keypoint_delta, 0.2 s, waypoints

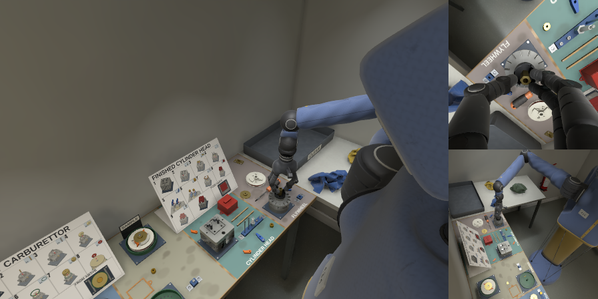R 245 910 933, -1 100 1, -100 -1 -5, 22, tips 0 -23 177, 15 22 178, -15 22 178. Camera 1042, -2 59 81, 100 3 0

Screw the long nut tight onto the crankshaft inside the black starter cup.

R499500501492499514508499485t500500500i500500500m500500500
